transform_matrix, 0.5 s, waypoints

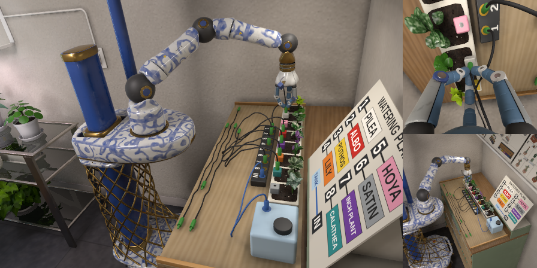R 584 247 124, 1 -1 -100, -74 67 -2, 2, tips 0 -9 146, 10 5 146, -7 3 146. Base. Camera 622 -910 661, -31 81 -50, 95 29 -11
matrix: -0.675 -0.738 0.014 0.584 -0.738 0.674 -0.013 0.247 0.000 -0.019 -1.000 0.124; gripper: 0.002; thumb: 0.000 -0.009 0.146; index: 0.010 0.005 0.146; middle: -0.007 0.003 0.146
base: 0.000 0.000 0.000

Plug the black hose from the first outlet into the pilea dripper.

matrix: -0.673 -0.739 0.013 0.585 -0.739 0.673 -0.012 0.249 0.000 -0.017 -1.000 0.127; gripper: 0.000; thumb: 0.000 -0.007 0.144; index: 0.004 0.003 0.143; middle: -0.003 0.002 0.143
